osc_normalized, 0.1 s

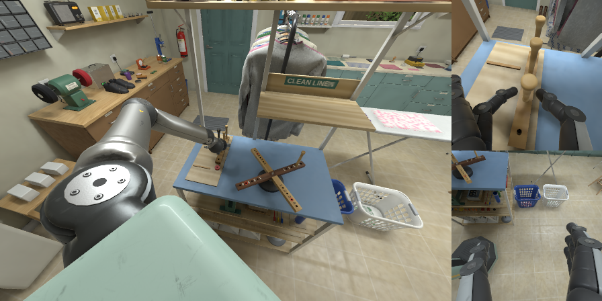R 309 -573 1181, 63 27 -73, 49 -86 11, 126, tips 0 -75 145, 23 74 147, 0 74 147, -23 74 147. L 615 548 943, 60 43 -67, 58 -81 0, 30, tips 0 25 145, 23 -102 129, 0 -23 147, -23 -100 131. Base. Head 42 46. Camera 113 54 1614, 52 47 -72, 67 -74 0

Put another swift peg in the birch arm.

[-0.002, 0.001, 0.001, 0.000, 0.000, 0.000, -1.00, 0.000, 0.000, 0.000, 0.000, 0.000, 0.000, 0.000, 0.000, 0.000, 0.000, 0.000, 0.000, 0.002, 0.004, -0.002, 0.000, 0.000, 0.000, 0.52, 0.000, 0.000, 0.000, 0.000, 0.000, 0.000, 0.000, 0.000, 0.000, 0.000, 0.000, 0.000, 0.000, 0.000, 0.000, 0.000, 0.000]
